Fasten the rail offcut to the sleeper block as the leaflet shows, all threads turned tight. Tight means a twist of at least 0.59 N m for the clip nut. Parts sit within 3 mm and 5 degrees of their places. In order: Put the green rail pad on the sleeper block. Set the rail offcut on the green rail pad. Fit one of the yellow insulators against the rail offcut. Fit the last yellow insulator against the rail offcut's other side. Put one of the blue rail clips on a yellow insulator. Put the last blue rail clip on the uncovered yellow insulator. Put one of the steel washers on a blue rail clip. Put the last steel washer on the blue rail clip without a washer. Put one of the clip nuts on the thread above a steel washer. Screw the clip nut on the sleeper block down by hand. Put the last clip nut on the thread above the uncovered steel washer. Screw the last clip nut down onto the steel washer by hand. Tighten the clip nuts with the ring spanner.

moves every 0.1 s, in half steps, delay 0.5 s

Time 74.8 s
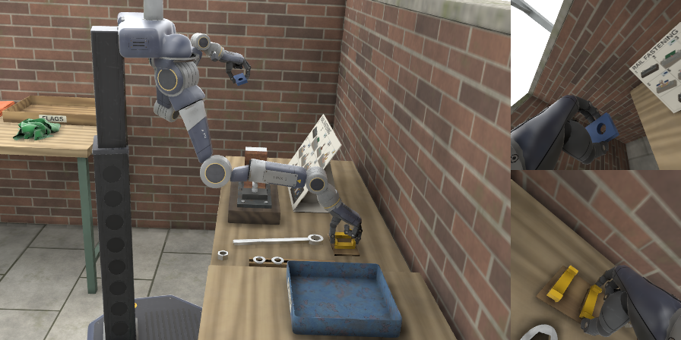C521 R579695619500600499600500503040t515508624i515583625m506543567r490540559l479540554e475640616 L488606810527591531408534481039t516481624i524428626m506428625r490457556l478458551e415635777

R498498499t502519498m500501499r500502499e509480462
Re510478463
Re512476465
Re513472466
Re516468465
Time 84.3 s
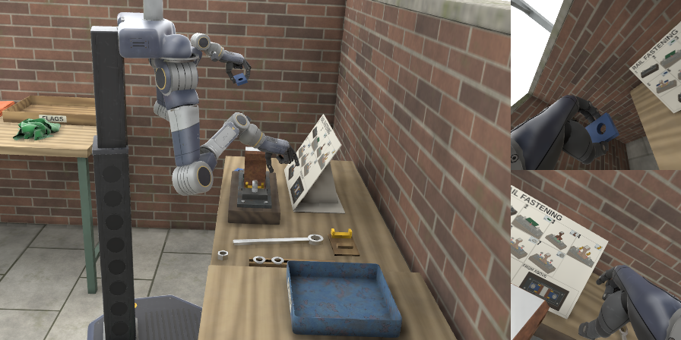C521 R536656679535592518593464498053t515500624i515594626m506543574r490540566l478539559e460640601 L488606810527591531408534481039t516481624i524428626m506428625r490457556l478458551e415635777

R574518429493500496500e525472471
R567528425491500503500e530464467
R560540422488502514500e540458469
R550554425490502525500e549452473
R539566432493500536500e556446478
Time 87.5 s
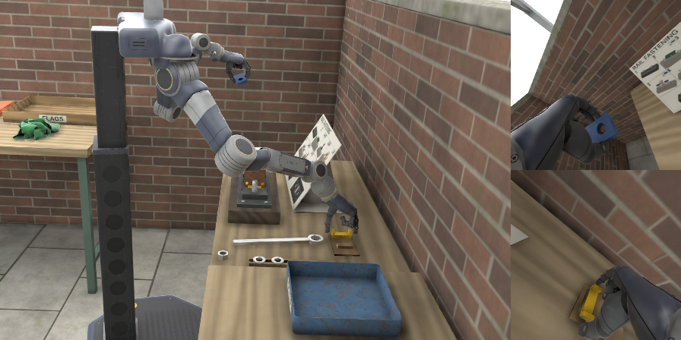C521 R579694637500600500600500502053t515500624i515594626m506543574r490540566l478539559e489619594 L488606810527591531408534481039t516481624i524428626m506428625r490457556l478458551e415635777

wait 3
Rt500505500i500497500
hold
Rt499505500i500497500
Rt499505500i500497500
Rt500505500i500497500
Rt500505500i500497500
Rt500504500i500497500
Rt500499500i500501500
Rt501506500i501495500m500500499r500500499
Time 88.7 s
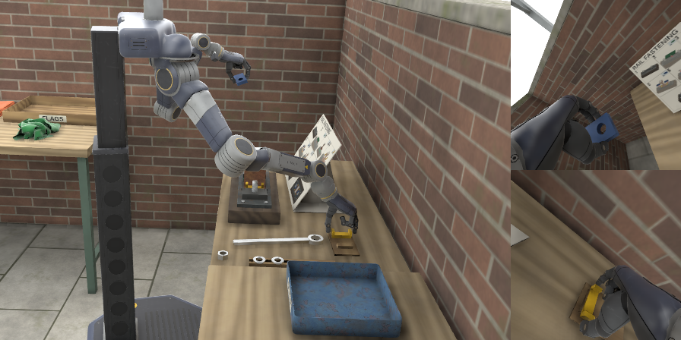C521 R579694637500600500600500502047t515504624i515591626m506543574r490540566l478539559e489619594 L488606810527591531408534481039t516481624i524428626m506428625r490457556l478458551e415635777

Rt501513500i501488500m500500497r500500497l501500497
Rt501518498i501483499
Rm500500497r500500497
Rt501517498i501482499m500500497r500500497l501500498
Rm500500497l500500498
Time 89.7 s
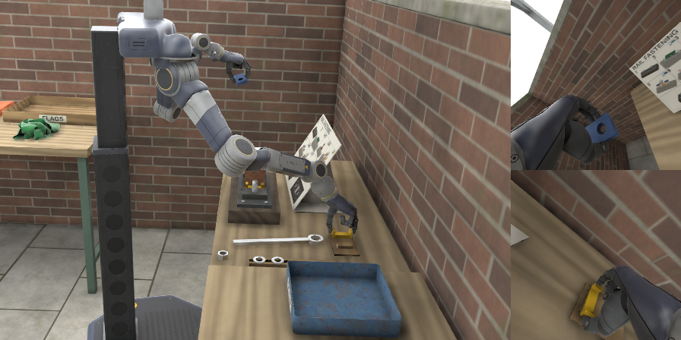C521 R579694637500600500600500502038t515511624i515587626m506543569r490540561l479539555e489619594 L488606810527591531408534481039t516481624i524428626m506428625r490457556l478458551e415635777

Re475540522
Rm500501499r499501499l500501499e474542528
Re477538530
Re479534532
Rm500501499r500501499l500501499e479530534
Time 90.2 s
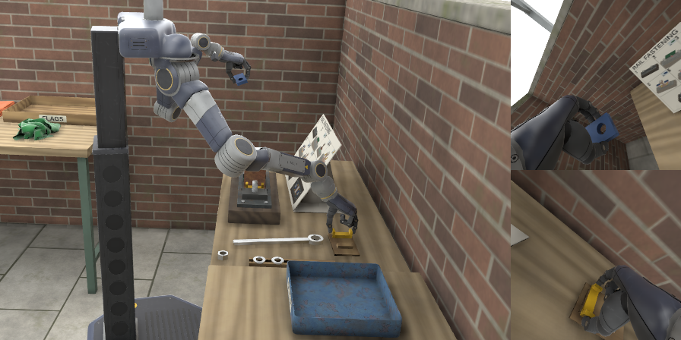C521 R579694637500600500600500502039t515511624i515587626m506543565r491540558l479540553e489619594 L488606810527591531408534481039t516481624i524428626m506428625r490457556l478458551e415635777

Re483528537
Re485526536
Re485524536
Re487520537
Re490516537
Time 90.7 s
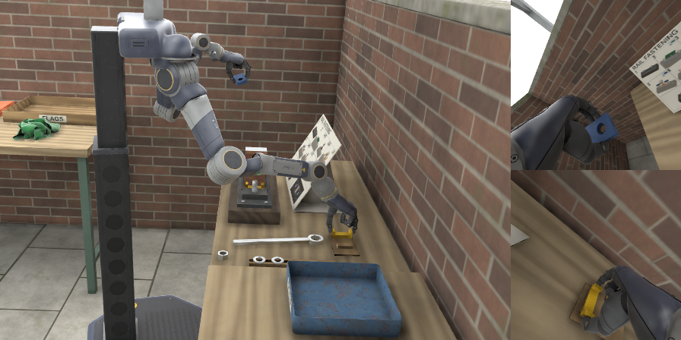C521 R579694637500600500600500502039t515511624i515587626m506544563r490541557l478541551e483630601 L488606810527591531408534481039t516481624i524428626m506428625r490457556l478458551e415635777

Re494510527
hold
hold
hold
R498492499
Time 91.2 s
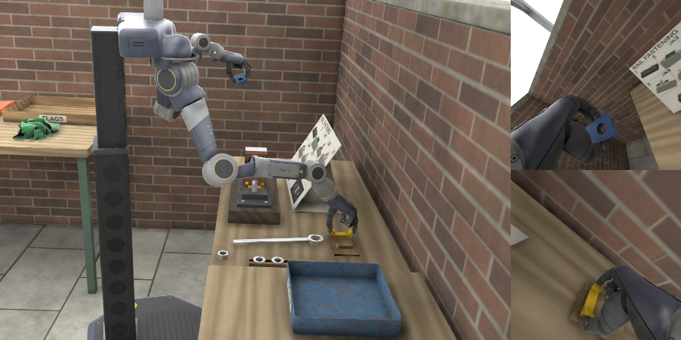C521 R579694637500600500600500502039t515511624i515587626m506545562r490542556l478542551e477638613 L488606810527591531408534481039t516481624i524428626m506428625r490457556l478458551e415635777

R498482499
R493468503499494497500
R486454510499486494500
R474446528498474492500
R462446542496460488500
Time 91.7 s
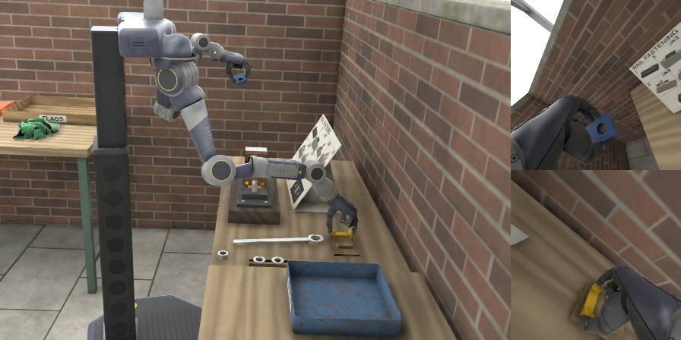C521 R579694637500600500600500502039t515511624i515587626m506545562r490542556l478542551e477638614 L488606810527591531408534481039t516481624i524428626m506428625r490457556l478458551e415635777

R450460553493450486500
R445472557493448486500
R443474556495448487500
R445470552495448487500
R448466552495450487500
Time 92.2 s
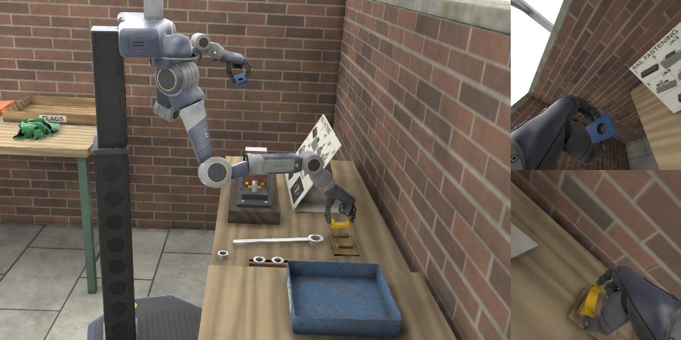C521 R576685640504600499599496514039t515511624i515587626m506545562r490542556l478542551e473640613 L488606810527591531408534481039t516481624i524428626m506428625r490457556l478458551e415635777

R448464552493452488500
R447460554494452491500e497498491
R448460556494452494500
R445468564494454494500
R440478575493454496500
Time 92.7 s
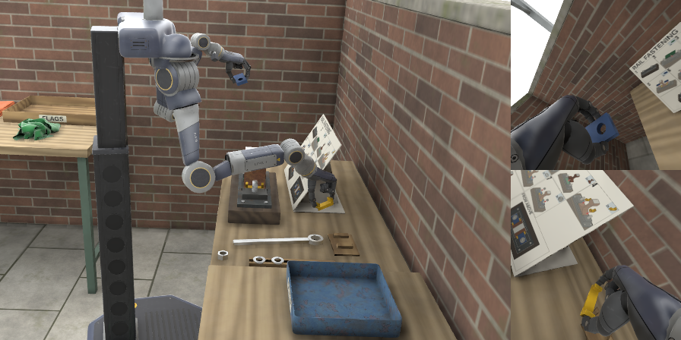C521 R562675655519598498580485559039t515511624i515587626m506545562r490542556l478542551e461644615 L488606810527591531408534481039t516481624i524428626m506428625r490457556l478458551e415635777

R443486585494454498500
R452490593493454500500
R458488597490454501500
R461482597491456499500e592464504
R457470592495458497500
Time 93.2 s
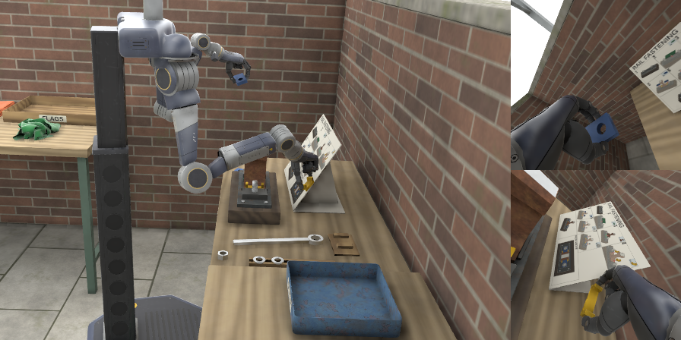C521 R548665672528596503544484589039t515511624i515587626m506545562r490542556l478542551e460644614 L488606810527591531408534481039t516481624i524428626m506428625r490457556l478458551e415635777

R452460586496458495500
R446450577496458495500
R443444567496458495500
R441446559495456497500
R440454549494454498500
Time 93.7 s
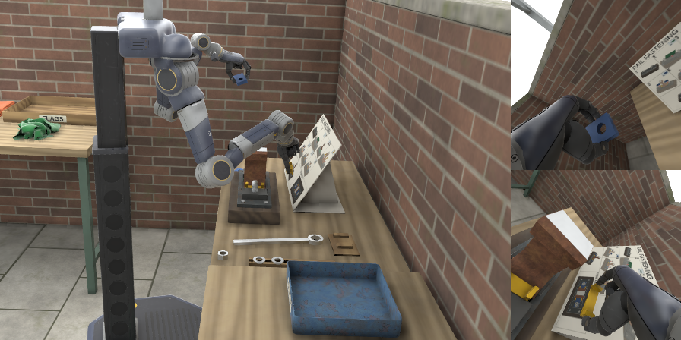C521 R535661699527596507501493600039t515511624i515587626m506545562r490542556l478542551e477638614 L488606810527591531408534481039t516481624i524428626m506428625r490457556l478458551e415635777

R448470535493452500500
R457488521490448501500
R468508508488446504500
R479524495488446507500
R485538487487446508500e516474533
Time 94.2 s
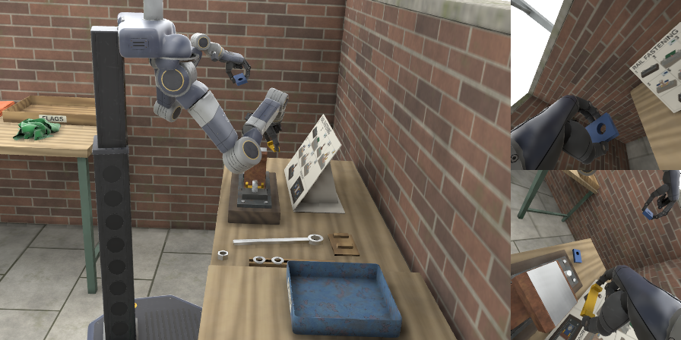C521 R520648720527595513461499592039t515511624i515587626m506545562r490542556l478542551e496627624 L488606810527591531408534481039t516481624i524428626m506428625r490457556l478458551e415635777

R488548485486446507500
R492558483484446509500
R495566482483446510500
R497566483486450510500
R497560486487458508500
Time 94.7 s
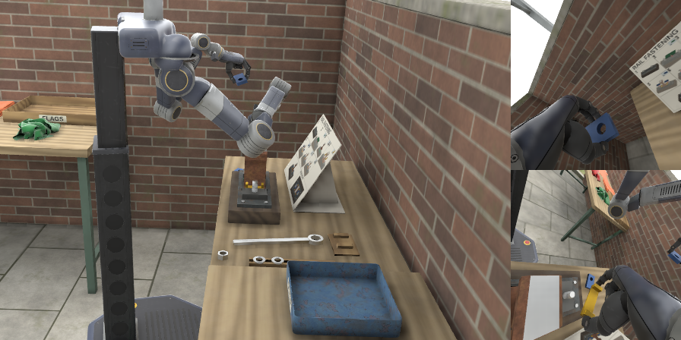C521 R509647726518597514421505561039t515511624i515587626m506545562r490542556l478542551e504618635 L488606810527591531408534481039t516481624i524428626m506428625r490457556l478458551e415635777

R498544489491472506500
R500524493495484504500
R499508494
R498502496498498499500
hold
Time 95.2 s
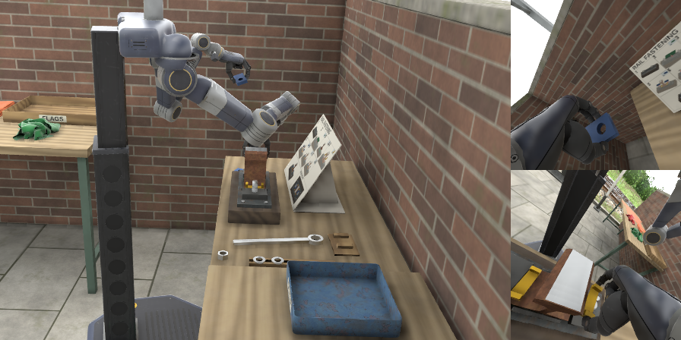C521 R507666721502600504401502510039t515511624i515587626m506545562r490542556l478542551e505612652 L488606810527591531408534481039t516481624i524428626m506428625r490457556l478458551e415635777

hold
hold
hold
hold
hold
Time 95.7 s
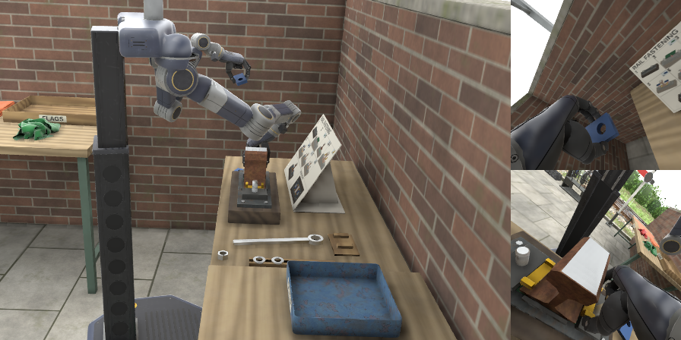C521 R507671720499600500400499499039t515511624i515587626m506545562r490542556l478542551e504611656 L488606810527591531408534481039t516481624i524428626m506428625r490457556l478458551e415635777

hold
R499498494
hold
R498500496
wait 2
R499504494
R498510492
R498514489502500501500
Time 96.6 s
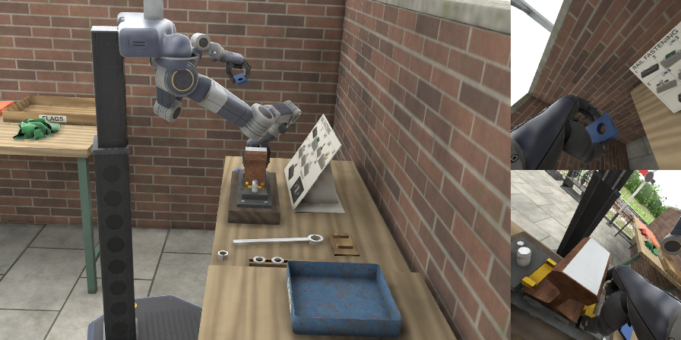C521 R507671720499600500400499499039t515511624i515587626m506545562r490542556l478542551e504611656 L488606810527591531408534481039t516481624i524428626m506428625r490457556l478458551e415635777

R499518490
R500518493
R498514496
R498512496
R498512496
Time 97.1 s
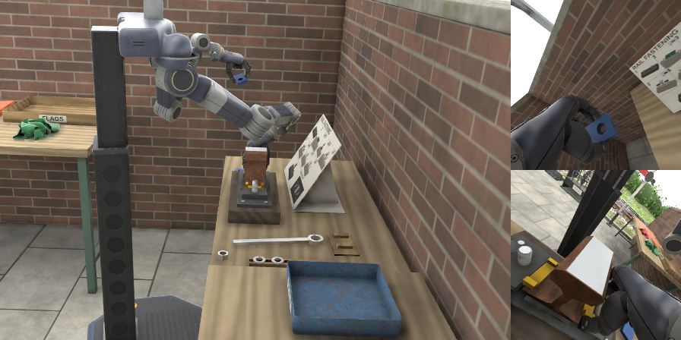C521 R507673719499600500400499499039t515511624i515587626m506545562r490542556l478542551e504613655 L488606810527591531408534481039t516481624i524428626m506428625r490457556l478458551e415635777

R498510496
R497506498
hold
R499502497
hold
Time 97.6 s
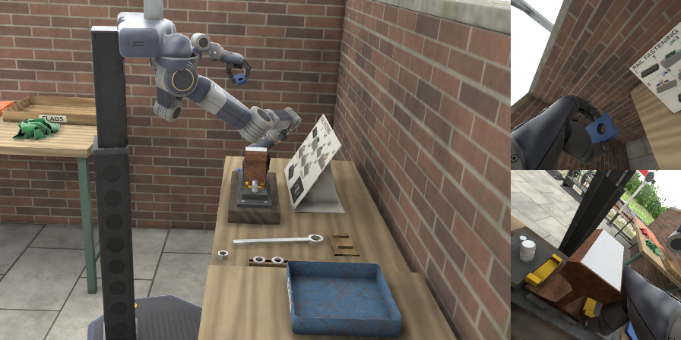C521 R507678718499600500400499499039t515511624i515587626m506545562r490542556l478542551e503614655 L488606810527591531408534481039t516481624i524428626m506428625r490457556l478458551e415635777

hold
Rt500513499i501486500r500501500
Rt500504500i500495500
Rt500499500i500501500r500499500
Rt500498500i500502500r500499500
Rt500497500i500503500
Rt500496500i500503500
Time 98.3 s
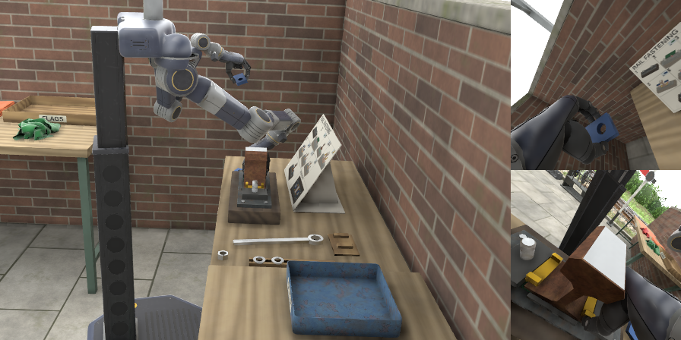C521 R507678718499600500400499499039t515511624i515587626m506545562r490543556l478542551e503614656 L488606810527591531408534481039t516481624i524428626m506428625r490457556l478458551e415635777

Rt500491500i500505500m500499505r500500503l500498504
Ri500502500m500498507r500499503l500499503
Rm500499508r500499507l501498505
Rm500500506l501499502
Rm500500504l500500502
Rm500500503r500500502l500500502
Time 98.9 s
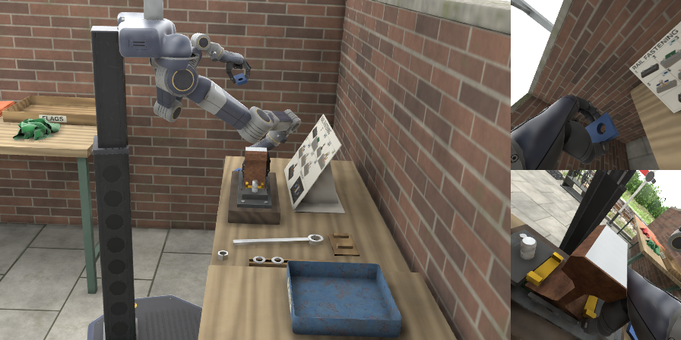C521 R507679718499600500400499499046t515507624i515592625m506545563r490542556l478542551e502614656 L488606810527591530408534481039t516481624i524428626m506428625r490457556l478458551e415635777

Rr500500502
Rr500500502
Rl500500502
R498496496 L499496494
R498488496 L502492482
R498474496501502498500e511492488 L509490465497502501500
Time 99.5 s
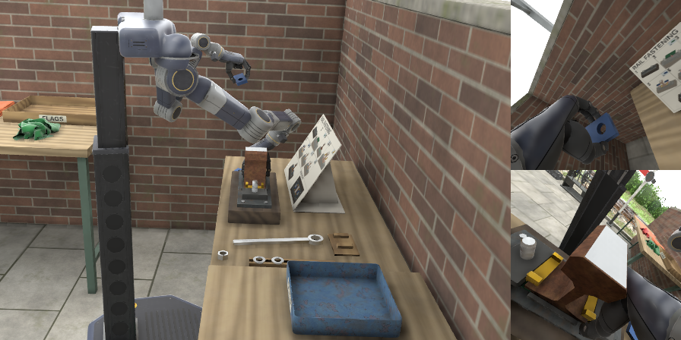C521 R507679718499600500400499499052t515500624i515593626m506543574r490541564l478540557e502614656 L488606810527591531408534481039t516481624i524428626m506428625r490457556l478458551e415635777

R501444496506512494500l501499501e519492465 L517496439496504502500
R503416492508520491500 L523504419496504502500
R506398487515530488500 L524518410494504501500
R511392483519538486500 L524530410494506501500
R518390481521542487500e508500428 L526530411493506503500
R523392480524544490500e506496434 L528526412491508503500
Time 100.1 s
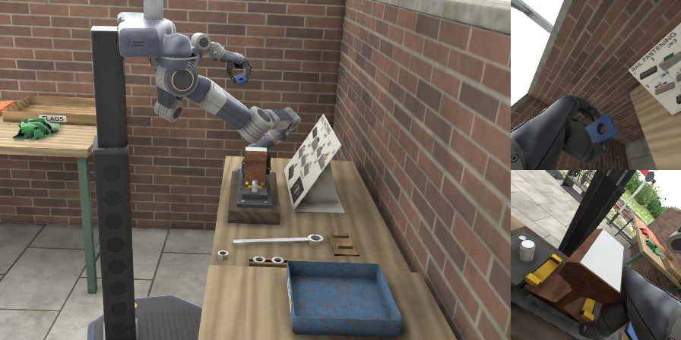C521 R507676718499600501400499499052t515500624i515593626m506543574r490541566l478540559e504613654 L489606807527592529408534481039t516481624i524428626m506428625r490457556l478458551e416634777

R530396477523544491500 L528522412488508504500
R535398470524542492500 L524520410486508503500e521504490
R542402463523542494500 L520520410488508504500
R545406458521542497500 L518522409488508504500
R547410455518542498500 L516524405489508502500
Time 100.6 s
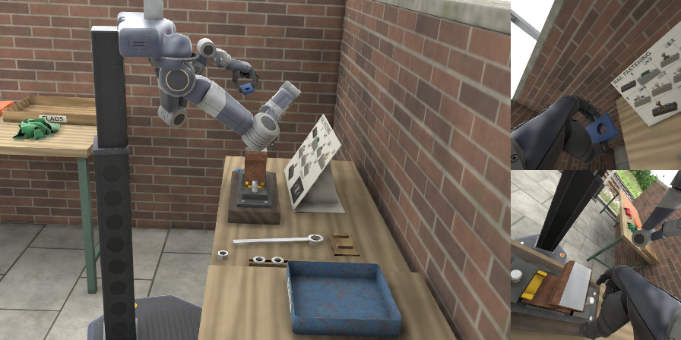C521 R512646715515598515407509534052t515500624i515593626m506543574r490541566l479539560e507613631 L497613781526594522406530484039t516481624i524428626m506428625r490457556l478458551e422639769

R552414451514542500500e505478460 L513526405492506502500
R554420445512542503500 L509526407493504503500
R556424439509542504500 L508526409494504501500
R556432431507542504500 L505526410494502501500
R555438426507542504500 L503524410496502499500e512502482
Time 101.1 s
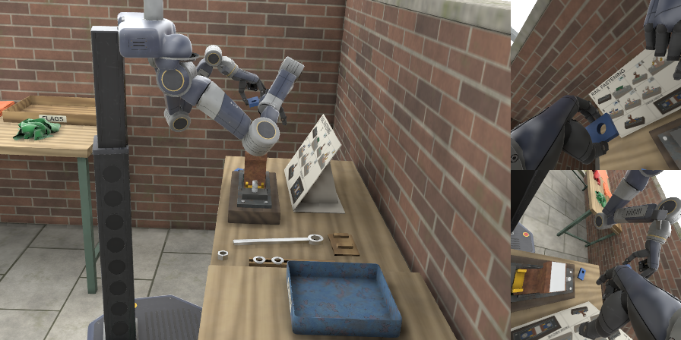C521 R524618707529592527429502571052t515500624i515593626m506543574r490541566l479539560e507612618 L504620756524597509404525488039t516481624i524428626m506428625r490457556l478458551e427642763

R552446419508542503500 L499522408497502501500e521498490
R546452413508542503500 L499520405497502501500e538494494
R541462407506542502500 L498520402499504504500
R537470402506544502500 L498520402500504507500
R529480396506544502500e470500448 L500522403501502510500
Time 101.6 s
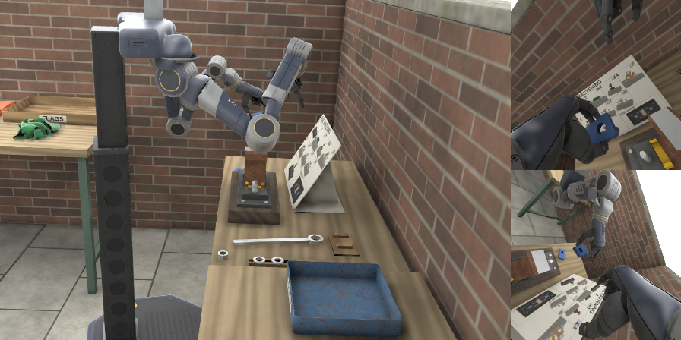C521 R540597690536591522463492593052t515500624i515593626m506543574r490541566l479539560e508605607 L507628730523597502403523490039t516481624i524428626m506428625r490457556l478458551e430644755

R519490392506542502500e463506448 L499528405502502511500
R509500393506542502500e455518455 L498536410501504510500
R502510393506544502500e451526462 L498546421501504510500
R491520395503544502500e446534466 L496564445499504512500
R484530398503542502500e443538474 L496578466498504511500
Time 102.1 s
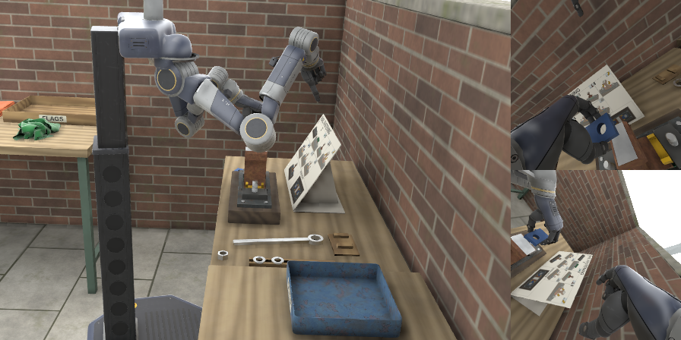C521 R552587666540590514500485599052t515500624i515593626m506543574r490541566l479539560e504603597 L507634706520598501402520492039t516481624i524428626m506428625r490457556l478458551e442642753

R480538404505542503500e437546479 L496580488499502512500
R474546410504544505500 L496572502499502512500
R469558414505544503500 L496550507500502507500
R465566419507542500500 L497526505501502503500
R465574430508542498500 L498510503501500503500
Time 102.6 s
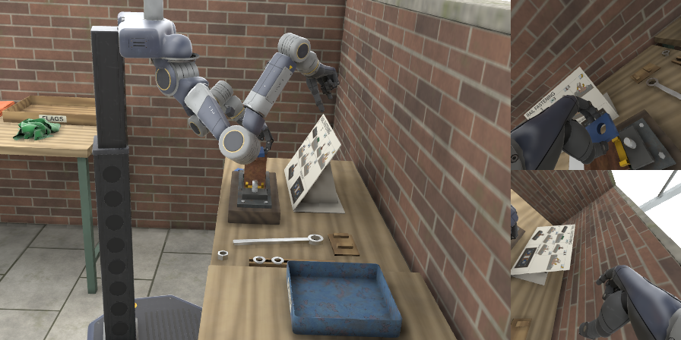C521 R555589635542591502540480589052t515500624i515593626m506543574r490541566l479539560e490609585 L508647683509600502401509495039t516481624i524428626m506428625r490457556l478458551e453639745

R465584440509542497500
R471592454511542495500 L498498503500500500500
R475592469512538493500
R482572483509528494500
R490548493505518496500 L499496502
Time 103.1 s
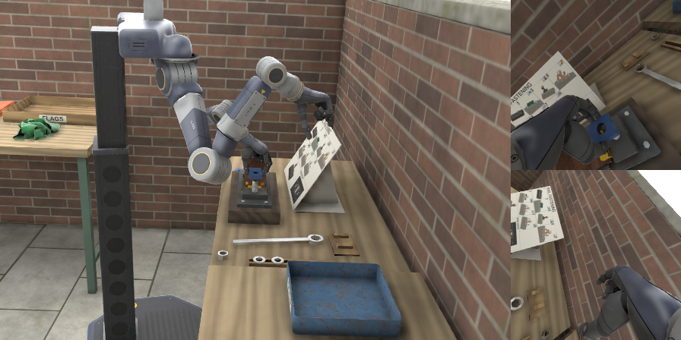C521 R548604609538592491573476564052t515500624i515593626m506543574r490541566l479539560e470625584 L507664682501600502400501497039t516481624i524428626m506428625r490457556l478458551e446643745

R495524497501510498500
R497508501500504500500
R497502501
hold
hold
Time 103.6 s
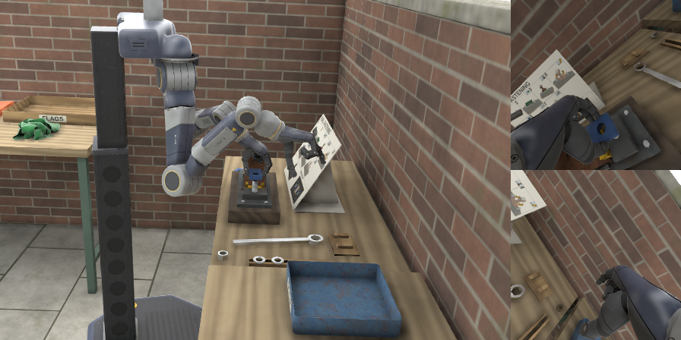C521 R541628597539591487589466529053t515500624i515593626m506543574r490541566l479539560e449646612 L507665682500600502400500496039t516481624i524428626m506428625r490457556l478458551e446642745

hold
hold
R498498503
R497496505 L496496502
R496496507
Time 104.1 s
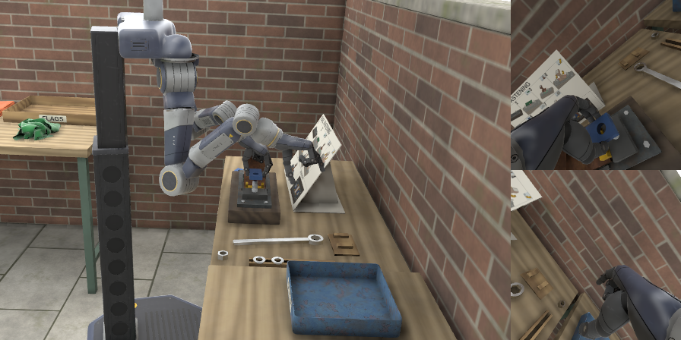C521 R541631597538591486590466527053t515500624i515593626m506543574r490541566l479539560e448646614 L507665682500600502400500496039t516481624i524428626m506428625r490457556l478458551e446642745

R497498505
L498498503
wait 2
L497500501
L497506501
L496512502
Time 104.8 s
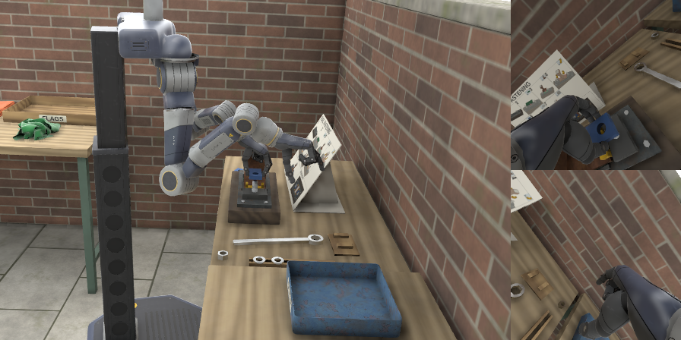C521 R541631597538591486590466527053t515500624i515593626m506543574r490541566l479539560e448646614 L507665682500600502400500496039t516481624i524428626m506428625r490457556l478458551e446643745

L498514503
L497518501500500500500
L497522501
L497526501
L499530502e488502504
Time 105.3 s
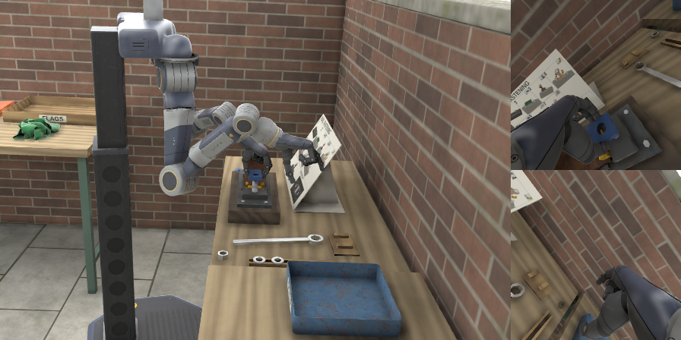C521 R541631597538591486590466527053t515500624i515593626m506543574r490541566l479539560e448646614 L507667682500600502400500496039t516481624i524428626m506428625r490457556l478458551e444643745

L499528502500500500500e491500503
L496522502e492502502
L496514502e493502500
L497506501
L499502502
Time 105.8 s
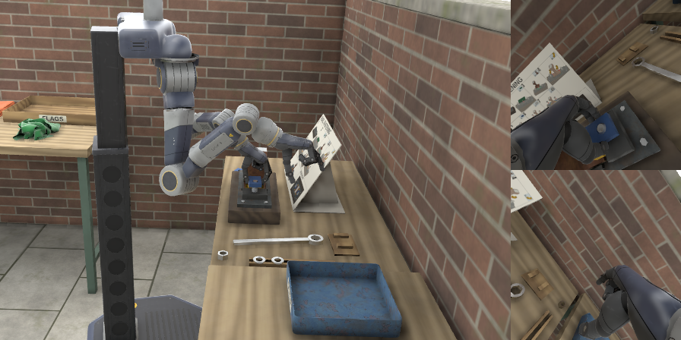C521 R541631597538591486590466527053t515500624i515593626m506543574r490541566l479539560e448646614 L507673682500600502400500496039t516481624i524428626m506428625r490457556l478458551e441644745

hold
hold
L497502501t503472493i499514497m499514496
Lt501493499i500503499m500503499
Lt500501500i500499500m500499500
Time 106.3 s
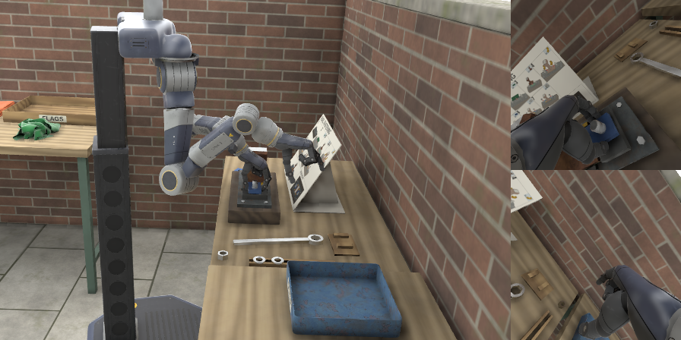C521 R541631597538591486590466527053t515500624i515593626m506543574r490541566l479539560e448646614 L507678682500600502400500496039t516481624i524428626m506428625r490457556l478458551e439645745

Lt500502500i500497500m500497500
Lt500502500i500497500m500497500
Lt500505499i500494500m500495500r500501501l500500501
Lt499509499i499487500m500491500r500502504
Lt499506500i499486500m500493500r500501503l501502505
L499500502t499502500i499488500r500501506l500501503
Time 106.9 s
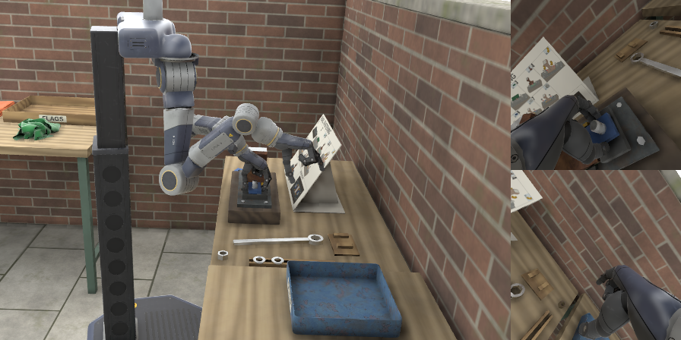C521 R541631597538591486590466527053t515500624i515593626m506543574r490541566l479539560e448646614 L507678682500600502400500496042t516483625i525427625m506427625r490457556l478458551e438645745

Lt500499500i499494499r500501505l501503504
Lt500498500i500502500r500500504l501502503
Li500505500m500498500r500500502l501501503
Li501506500r500500502
hold
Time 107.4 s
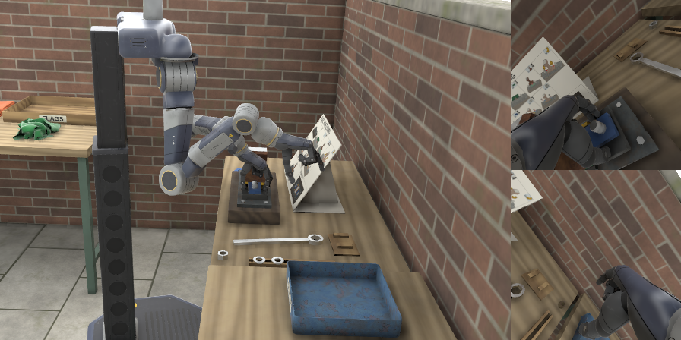C521 R541631597538591486590466527053t515500624i515593626m506543574r490541566l479539560e448646614 L507678682500600502400500496060t515492624i524416625m506418625r490459559l478459553e438645745

Ll500499501
L497496501t500501500m500498500r500500501
L496488502i500500501
L498476503m500499500
L499456502i500499500m500501500
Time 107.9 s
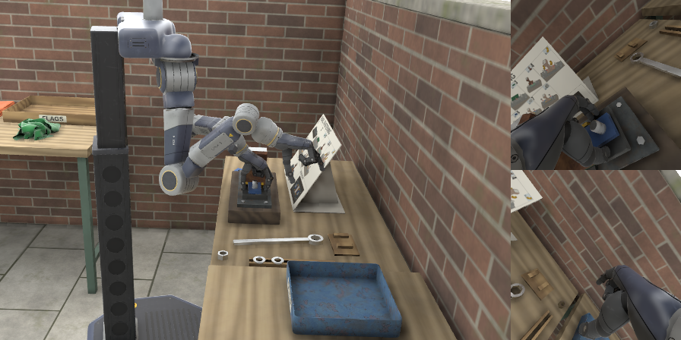C521 R541631597538591486590466527053t515500624i515593626m506543574r490541566l479539560e448646614 L507678682500600502400500496059t515490624i524415625m506416625r490459565l479462558e439645745

L499438502498498496500m500501500
L499422509492494490500
L502410516490490483500e508496506
L503406524487488477500e503498509
L505406532485486476500
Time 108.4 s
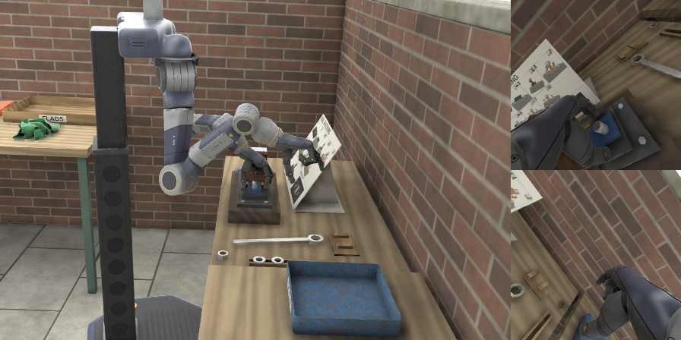C521 R541631597538591486590466527053t515500624i515593626m506543574r490541566l479539560e448646614 L507675683499600502400500496060t515491624i524416626m507415625r490459566l479461559e439644745

L508410542485486476500
L513416549488486475500
L515422556491484477500
L516426562493484481500
L518432570496486485500e515490520
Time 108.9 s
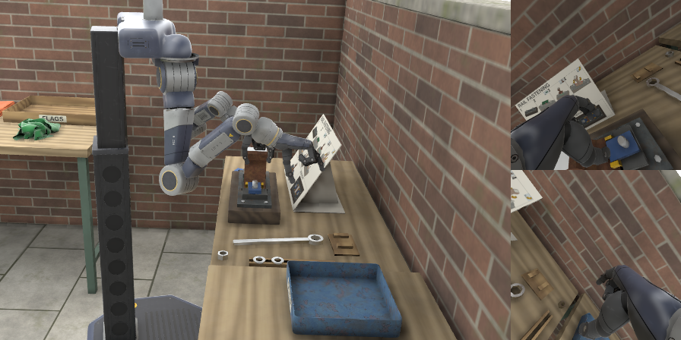C521 R541631597538591486590466527053t515500624i515593626m506543574r490541566l479539560e448646614 L508651686514599494402514488060t515491624i524416625m506416625r490459566l479461559e442643746

L516438576499486490500e522486525
L516444581503484495500e528482526
L513450584504484498500e528480526
L513456588504484498500e521484529
L509462590506484499500e513486531
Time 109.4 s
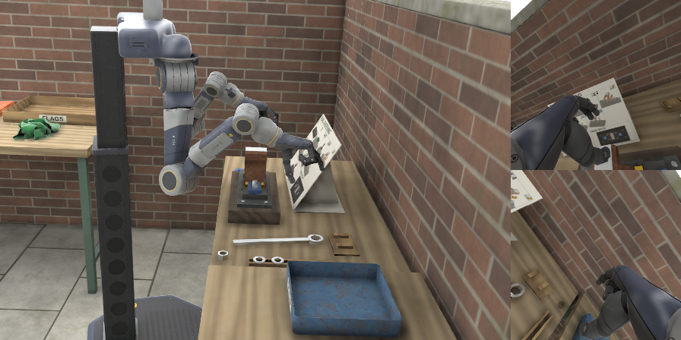C521 R541631597538591486590466527053t515500624i515593626m506543574r490541566l479539560e448646614 L514629701536593488409531472060t515491624i524416625m506416625r490459566l479461559e441643749

L504470594506484499500e502488530
L501476595506484499500
L497482597506484499500
L493486599507482500500
L489494599506482502500
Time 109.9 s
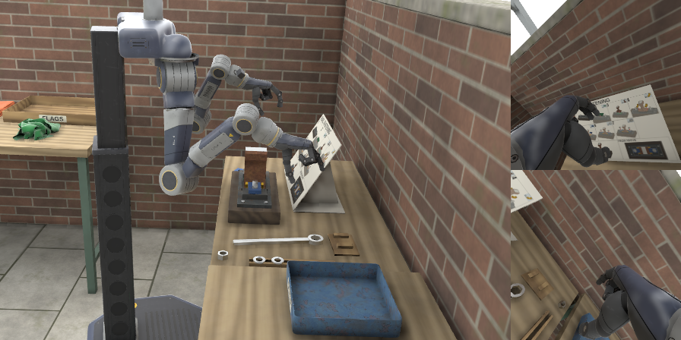C521 R541631597538591486590466527053t515500624i515593626m506543574r490541566l479539560e448646614 L518615724541591496416536460060t515491624i524416625m506416625r490459566l479461559e447639756

L486502596505484503500e468502519
L481510596503484509500
L477514595500484514500
L475522591498484518500
L470532588495484521500
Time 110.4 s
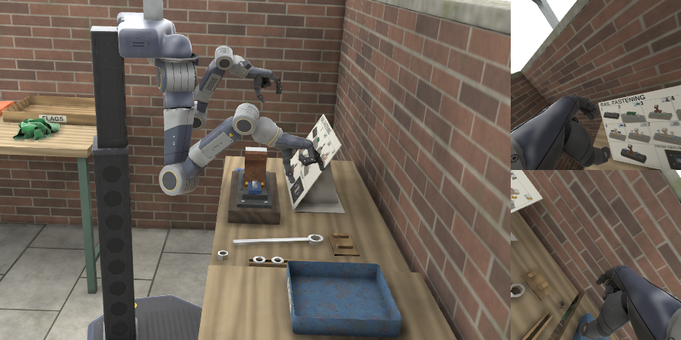C521 R541630598538591486590466527053t515500624i515593626m506543574r490541566l479539560e448646614 L518610752540591507423538449060t515491624i524416625m506416625r490459566l479461559e445637763

L467542581493484524500
L468552573490486525500e479500510
L470564559487486523500e477504502
L474568545485486522500e481508492
L484556528490490518500e488506492
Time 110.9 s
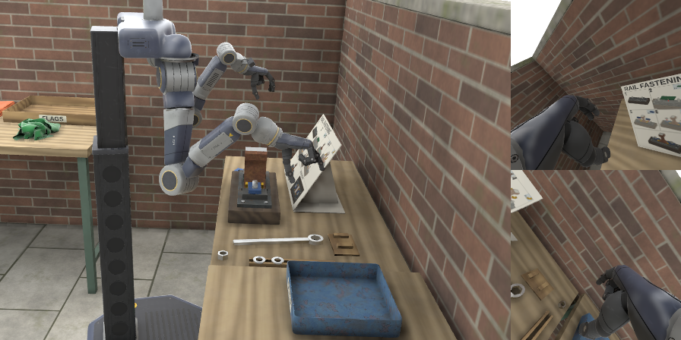C521 R541630598538591486590466527053t515500624i515593626m506543574r490541566l479539560e448646614 L512614778527596513427529438060t515491624i524416625m506416625r490459566l479461559e438637768

L491536513495492511500
L496518502
hold
L498500499
hold
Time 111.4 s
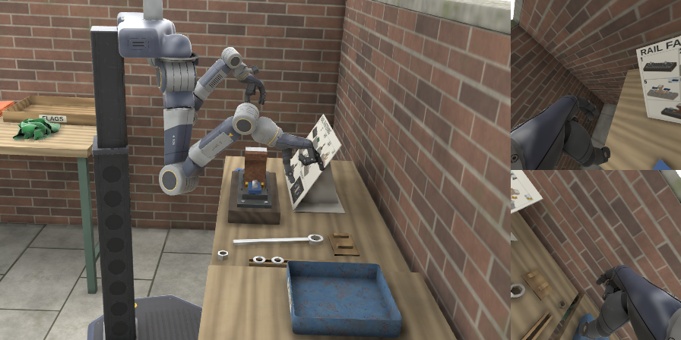C521 R541630598538591486590466527053t515500624i515593626m506543574r490541566l479539560e448646614 L504632795503600503433504426060t515491624i524416625m506416625r490459566l479461559e432638768

hold
hold
hold
hold
L498498496
hold
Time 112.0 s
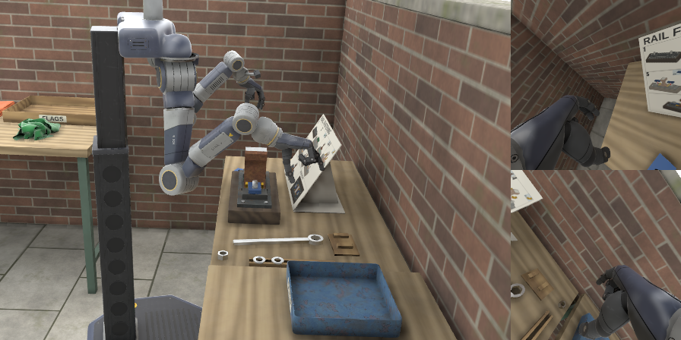C521 R541630598538591486590466527053t515500624i515593626m506543574r490541566l479539560e448646614 L503635796501600502434502425060t515491624i524416625m506416625r490459566l479461559e431639767

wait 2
B499496500
B495486501
B490473501
B486462502
B484453502
B481447502
